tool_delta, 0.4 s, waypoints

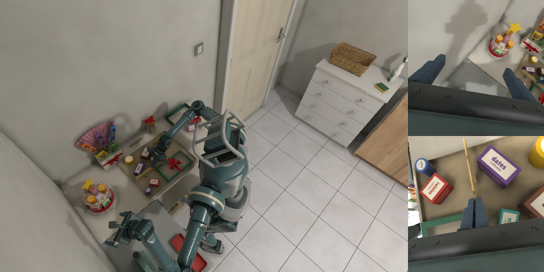R -307 1429 829, -43 81 -40, -68 0 74, 2. L -346 1059 311, -71 67 22, 30 0 96, 110. Base. Camera 1494, 2 80 60, 100 -2 0

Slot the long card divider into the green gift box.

R467508440472499540498 L500500500 B500500500
